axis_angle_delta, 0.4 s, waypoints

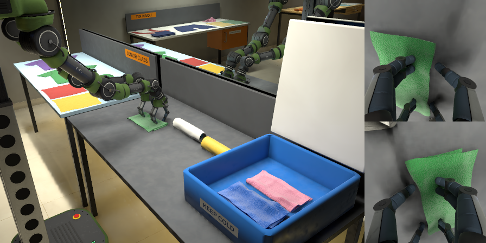R 692 -54 823, -14 0 -99, -99 1 14, 39, tips 0 -29 145, 12 28 147, -12 28 146. L 687 81 822, -14 0 -99, 99 0 -14, 39, tips 0 28 146, 12 -28 147, -12 -28 147. Base. Camera -228 -1593 1644, 52 74 -42, 81 -59 -4

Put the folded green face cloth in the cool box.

right position: 0.0 0.1 -0.3; gripper: 3.9; thumb: 0.0 0.0 0.0; index: 0.0 0.0 0.0; middle: 0.0 -0.1 0.0
left position: 0.0 0.0 -0.2; thumb: 0.0 0.0 0.0; index: 0.0 0.0 0.0; middle: 0.0 0.0 0.0
